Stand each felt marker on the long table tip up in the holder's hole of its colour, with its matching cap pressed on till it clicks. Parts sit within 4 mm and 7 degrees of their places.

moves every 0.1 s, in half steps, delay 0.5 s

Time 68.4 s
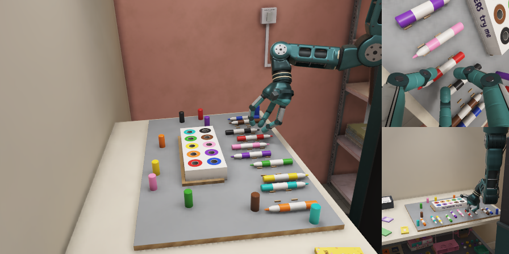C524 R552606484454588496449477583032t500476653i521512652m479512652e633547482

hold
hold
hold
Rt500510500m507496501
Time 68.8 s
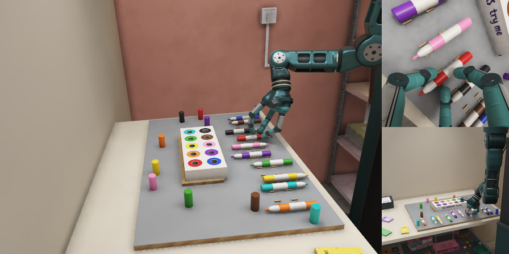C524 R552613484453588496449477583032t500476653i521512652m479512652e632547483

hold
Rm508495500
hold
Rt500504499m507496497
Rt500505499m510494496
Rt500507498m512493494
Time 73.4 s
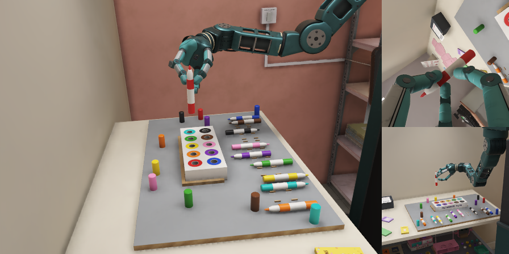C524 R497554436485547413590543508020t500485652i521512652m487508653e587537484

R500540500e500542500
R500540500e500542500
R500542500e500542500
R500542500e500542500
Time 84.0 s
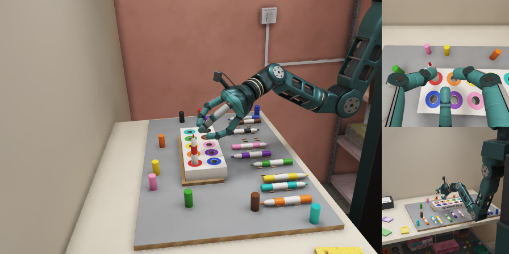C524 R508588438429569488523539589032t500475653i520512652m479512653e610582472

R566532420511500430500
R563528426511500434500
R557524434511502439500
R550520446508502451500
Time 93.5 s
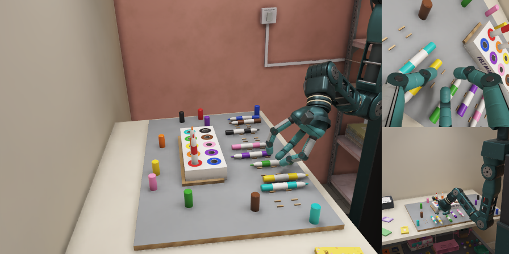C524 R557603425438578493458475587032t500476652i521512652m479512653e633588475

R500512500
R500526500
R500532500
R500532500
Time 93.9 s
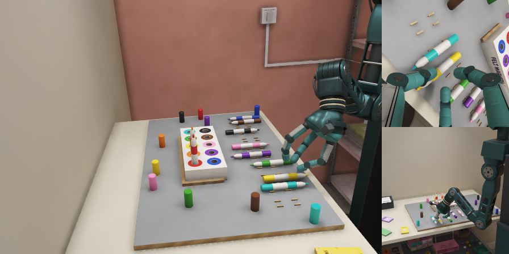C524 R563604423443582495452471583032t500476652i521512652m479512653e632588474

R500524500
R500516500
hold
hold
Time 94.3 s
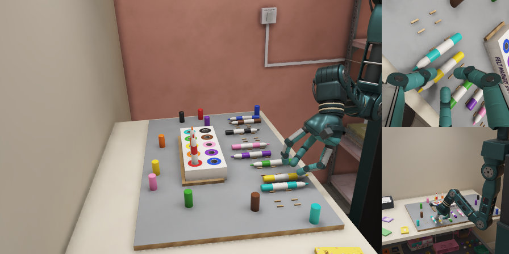C524 R562609423443582495452471583032t500476652i521512652m479512653e634588475

hold
Rt500510500m508496500
hold
Rt500509500m508495500
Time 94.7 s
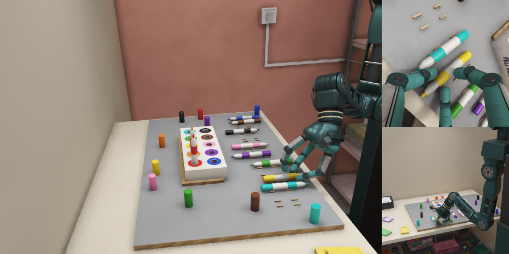C524 R562613423443582495452471583032t500476652i521512652m479512653e635588476

hold
Rt500504499m506497498
Rt500505499m508495497
R500502500t500506498m510494496
Rt500507498m512493495
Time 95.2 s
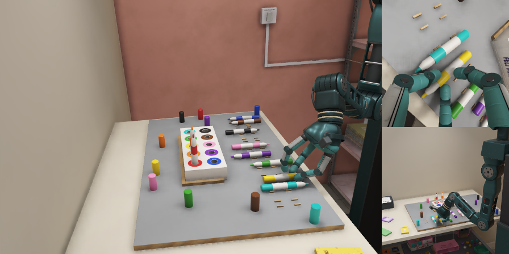C524 R563613423443582495452471583022t500484653i521512652m485509653e635588476

Rt500508496m513492493
Rm514492492
hold
hold
R500488500
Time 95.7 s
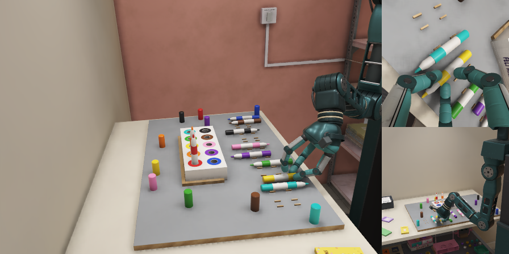C524 R563613423443582495452471583020t500485653i521512652m486508654e635588476

R497474501499502497500
R483464508489512490500
R469460519480522482500
R456454528469534472500
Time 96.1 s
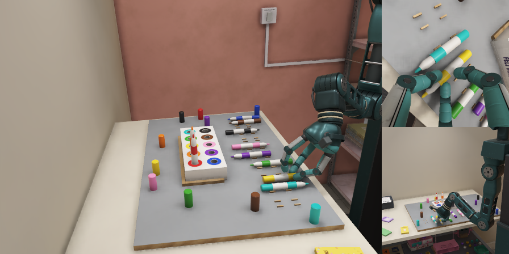C524 R563613423443582495452471583019t500485653i521512652m487507653e635588476

R445452534463542465500
R435452540461546462500
R429452544459546461500
R423452548458546463500
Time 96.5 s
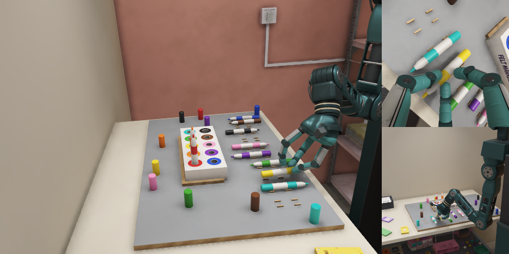C524 R560606425449585493457482589019t500485653i521512652m488507653e630587474

R419456550460546463500
R414462552461544462500
R409466553459544461500
R407474552458546463500
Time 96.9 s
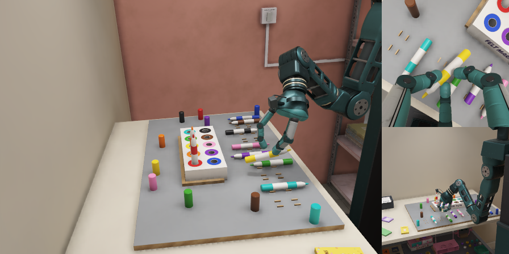C524 R546596433470593479490518598019t500485653i521512652m488507653e614584474

R407482552460546463500
R410490551461544462500
R414496546461544462500
R423502541461546462500
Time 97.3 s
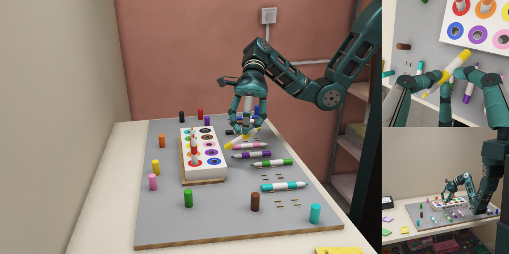C524 R528587444487589457531545584019t500485653i521512652m488507653e598577482

R432506537462546463500
R446512530470538470500
R459514523477530478500
R477512511488518488500
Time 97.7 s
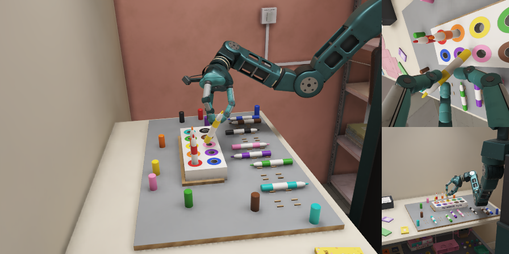C524 R508583455493575434570551551019t500485653i521512652m488507653e587568490

hold
hold
hold
hold
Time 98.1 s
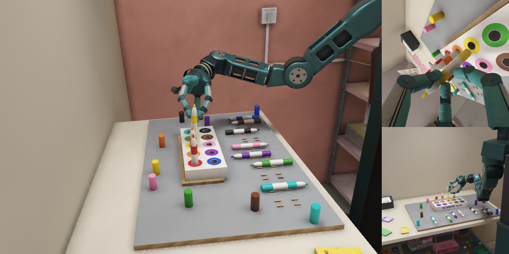C524 R496584462488558419590540516019t500485653i521512652m488507653e582564495

R501504498500500500500
R503510499499500497500
R503512499
R501512498
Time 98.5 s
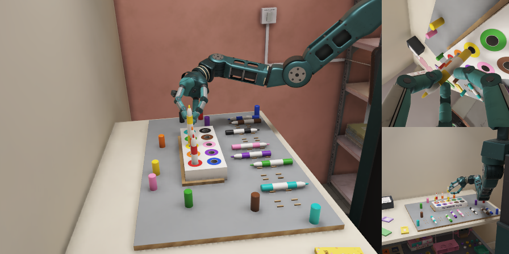C524 R495585462487557419591538512019t500485653i521512652m488507653e582564495

R501514498
R500514500
R500510500
hold
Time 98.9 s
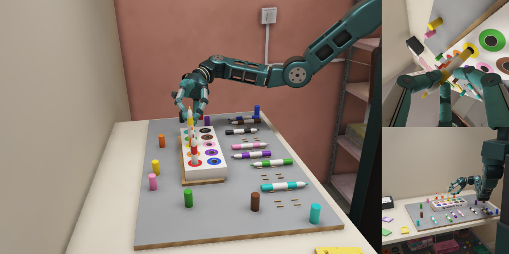C524 R495587462488557419592537512019t500485653i521512652m488507653e583564495

hold
hold
R500514500t500501500m500500499
R500528500t500499500m501500500
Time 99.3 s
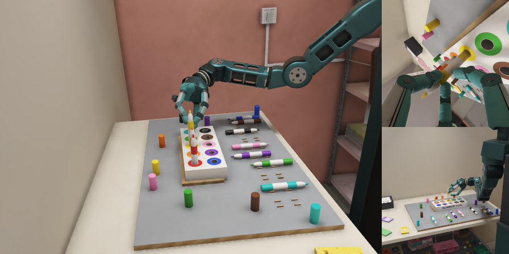C524 R495589462488557419592538512019t500485653i521512652m488507653e583564495

R500532500i501501500m499500500
R499528502t500499500i502501500m499500500
R501516503t500498499i503502500m499501499
R500504504t500497499i503502500m498501499
R501498507t500492499i505503500m493504499
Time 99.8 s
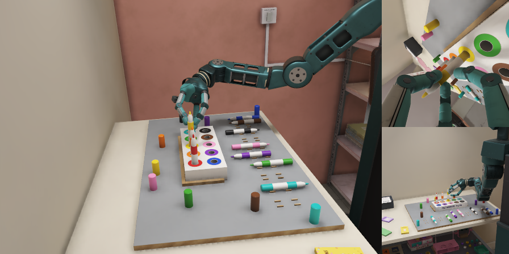C524 R495592462488557419592537512020t500484653i521512652m487508653e583564495

R502494514t500494500i503502500
R504490524i501500500m495503500
R504486529t500499500i498499500
R504488520i496498500
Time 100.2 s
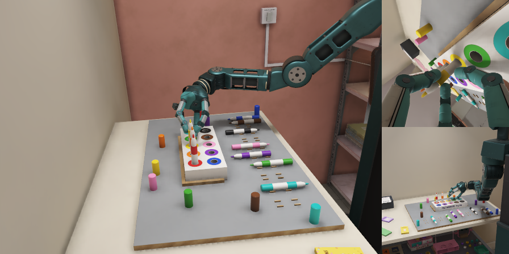C524 R495597462488557419592538512024t500482653i523513652m485508653e582564495

Ri496498500
R500500500i496498500
hold
hold
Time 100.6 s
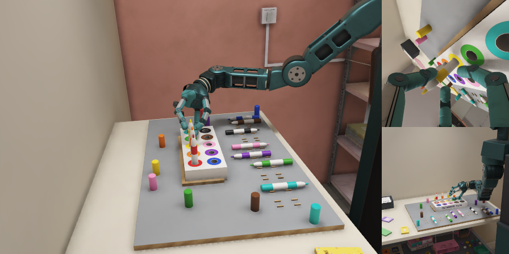C524 R496595466488557419592537512036t500476653i526515652m479512652e583563497

R500490500e500490500
R500474500e500474500
R500458500e500462500
R501452498e500460500
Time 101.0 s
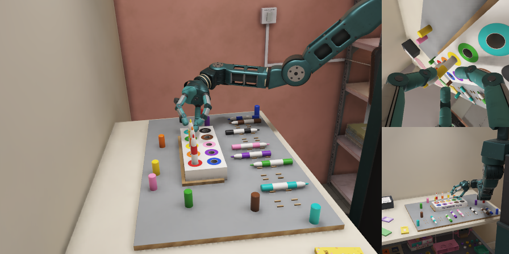C524 R496594468488557419592537512033t500475653i522513652m479512652e583563498

R501454498e500460500
R500462500e500460500
R500476500e500464500
hold
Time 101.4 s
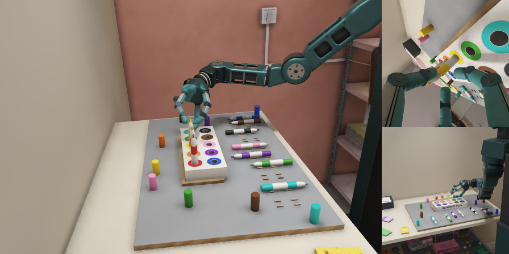C524 R496590468488557419592538512032t500475653i521512652m479512652e583558498

hold
hold
hold
hold
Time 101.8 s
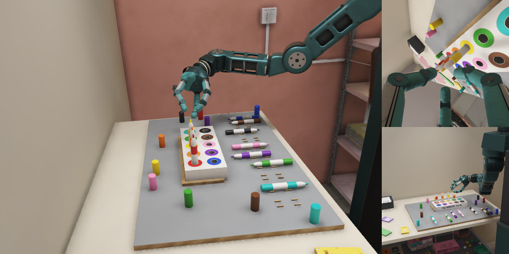C524 R496580468488557419592538512032t500475653i521512652m479512652e583550498

R520508490510488498500
R541518477520474496500
R561528464529464494500
R575536453535458492500
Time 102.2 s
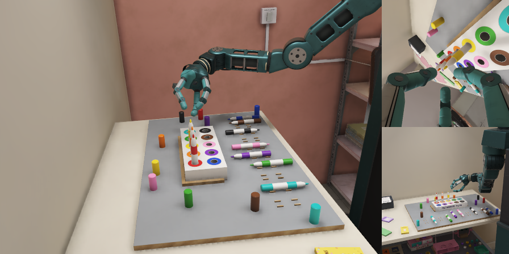C524 R496580468488557419592537512032t500475653i521512652m479512652e583550498

R586542448540452490500
R594544445543448489500
R597544444543448489500
R598544442541448488500
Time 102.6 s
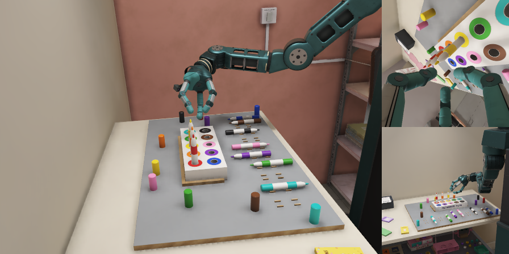C524 R505584463502568427589532532032t500475653i521512652m479512652e583551495

R592542446540450490500
R585538451537454491500
R570530460530462492500
R551522471523470493500
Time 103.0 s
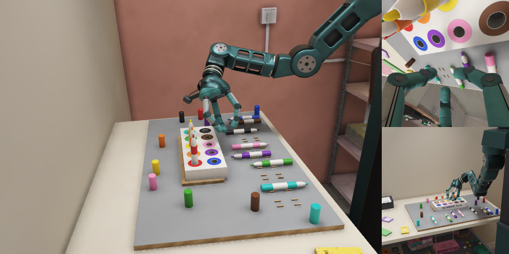C524 R526595452531585458571509570032t500475653i521512652m479512652e586555484

R526512486512484497500
R509504495
R500500500500500500500
hold
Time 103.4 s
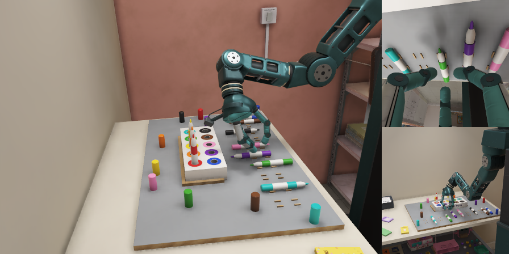C524 R544603443545589496543483589032t500475653i521512652m479512652e590558472

R498502499
R500512500
R500524500501502498500
R500532500
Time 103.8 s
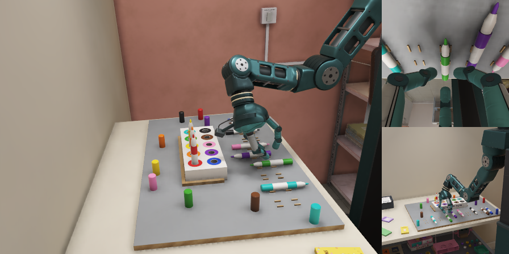C524 R548605441546589504536477590032t500475653i521512652m479512652e592558469

R498530499
R500524500
R500516500
R500508500
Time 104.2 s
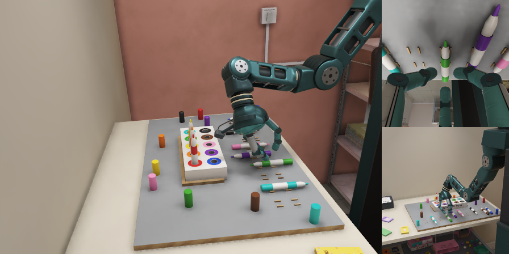C524 R548608441547588504536476590032t500475653i521512652m479512652e591558469

hold
hold
Rt500511500i493496501
R500500500
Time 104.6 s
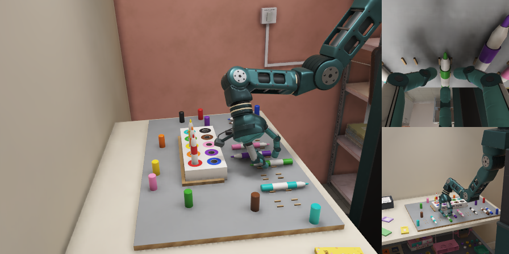C524 R548613441547588504537476590032t500475653i521512652m479512652e592558469

Rt500509500i492495500
hold
Rt500504499i492495498
Rt500506498i489494496
Rt500507496i487493494
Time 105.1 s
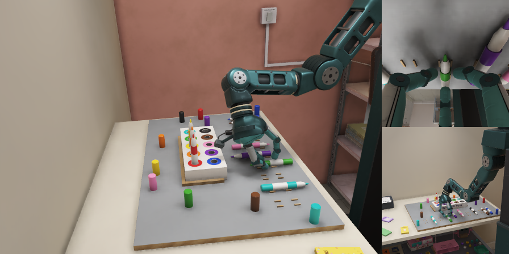C524 R548613441547588504537476590024t500483653i517510653m479512652e592558469

Rt500509495i486492492
Rt500510494
Rt500511494i486492492
hold
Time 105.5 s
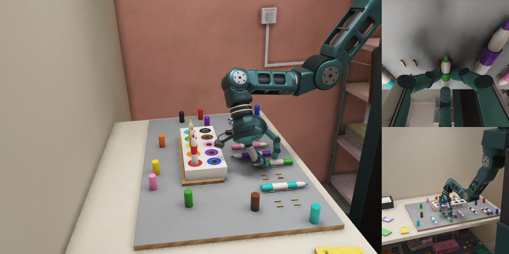C524 R548613441547588504537476590021t500484654i515508654m479512652e592558469

hold
R500488500
R497474501499500502500
R483460512495498515500
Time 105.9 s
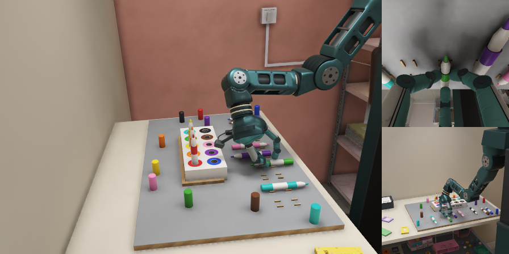C524 R548613441547588504537476590020t500485652i513508653m479512652e592558469

R467454524490494531500
R452448537485490546500
R442446544482486558500
R433444548479486563500
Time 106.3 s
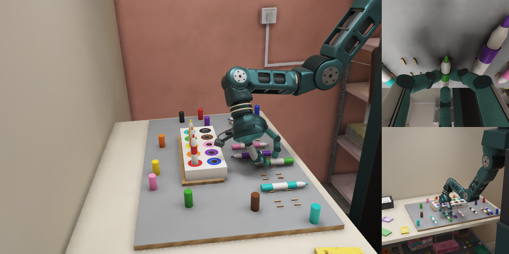C524 R548611441546589504537477590020t500485652i513508653m479512652e592558469

R427446552480488566500
R424450555482488567500
R424456553482488567500
R425464551484490568500
